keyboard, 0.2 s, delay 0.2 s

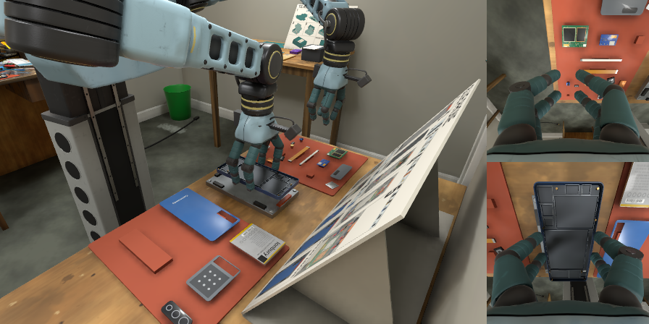R 22 340 531, 0 100 0, -62 0 -78, 71, tips 19 -42 131, 19 44 131, -19 44 131, -19 -43 131. L 205 305 744, -7 100 6, -64 0 -77, 21, tips 19 18 131, 19 -18 131, -19 -18 131, -19 18 131. Base. Camera 405, -1 51 86, 100 2 0

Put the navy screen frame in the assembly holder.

R> f2 w1 x15
